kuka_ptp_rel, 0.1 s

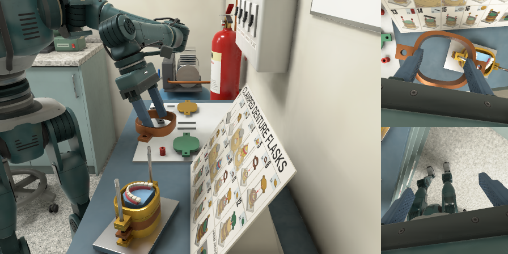R joints 119 47 -94 114 -65 98 -112, 378 -176 1225, 0 0 -100, 0 -100 0, 110. L joints 69 43 -69 112 -125 103 93, 487 208 1059, 32 20 -93, 54 -84 1, 70. Torso joints 501. Base. Camera 1038 -150 1347, -69 58 -43, 65 76 0

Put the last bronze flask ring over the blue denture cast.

L: PTP_REL {A1 0.96, A2 -3.99, A3 -0.37, A4 -4.20, A5 -0.38, A6 -0.25, A7 -0.83}
L: GRIP(82.0)
